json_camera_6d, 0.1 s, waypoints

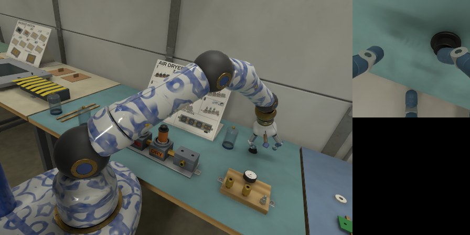R 385 111 856, 28 66 70, -69 -37 63, 75, tips 0 -46 147, 37 23 146, -40 23 147. Base. Camera 510, 13 -87 -48
{"arm": {"position": [0.385, 0.111, 0.856], "rotation": [-0.668, 0.655, -0.353, -0.689, -0.366, 0.625], "gripper": 0.075, "thumb": [0.000, -0.046, 0.147], "index": [0.037, 0.023, 0.146], "middle": [-0.040, 0.023, 0.147]}, "base": [0.000, 0.000, 0.000]}

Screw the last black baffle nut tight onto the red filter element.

{"arm": {"position": [0.378, 0.120, 0.845], "rotation": [-0.674, 0.630, -0.384, -0.694, -0.364, 0.621], "gripper": 0.081, "thumb": [0.000, -0.047, 0.147], "index": [0.046, 0.025, 0.147], "middle": [-0.040, 0.024, 0.147]}, "base": [0.000, 0.000, 0.000]}
